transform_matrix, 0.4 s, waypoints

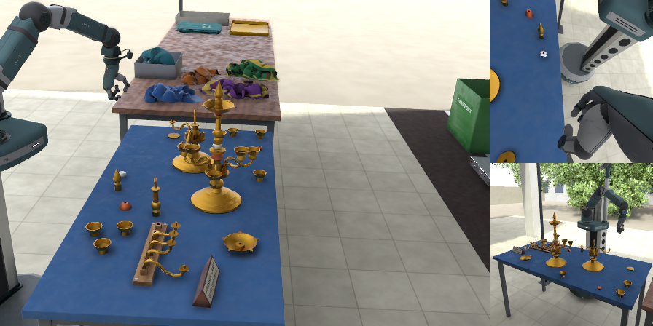R 180 594 235, 27 54 -80, -36 -71 -61, 10, tips 18 29 106, 17 65 108, 6 44 74. Base. Camera 1365 -1191 931, -31 85 -42, 93 36 4
matrix: 0.893 -0.359 0.273 0.180 -0.451 -0.710 0.541 0.594 -0.001 -0.605 -0.796 0.235; gripper: 0.010; thumb: 0.018 0.029 0.106; index: 0.017 0.065 0.108; middle: 0.006 0.044 0.074
base: 0.000 0.000 0.000

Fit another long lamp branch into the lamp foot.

matrix: 0.891 -0.362 0.275 0.181 -0.455 -0.707 0.541 0.594 -0.002 -0.607 -0.794 0.235; thumb: 0.018 0.028 0.106; middle: 0.006 0.043 0.074
base: 0.055 0.000 0.009
